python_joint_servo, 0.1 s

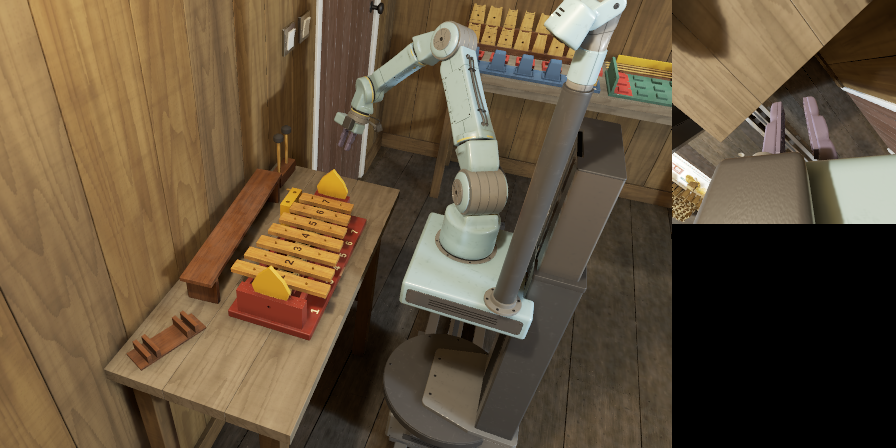R joints 61 45 33 101 -11 49 -112, 506 -268 106, 21 35 -91, 87 -49 1, 20. Torso joints 516. Base. Camera 48 1176 979, 25 -74 -62, -93 -35 5
arm.servo_j([1.072, 0.786, 0.569, 1.756, -0.185, 0.850, -1.947])
arm.gripper.move(0.020)
torso.move(0.516)
base.move(0.000, 0.000, 0.000)

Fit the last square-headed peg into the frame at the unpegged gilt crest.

arm.servo_j([0.938, 0.741, 0.506, 1.882, 0.013, 0.546, -1.592])
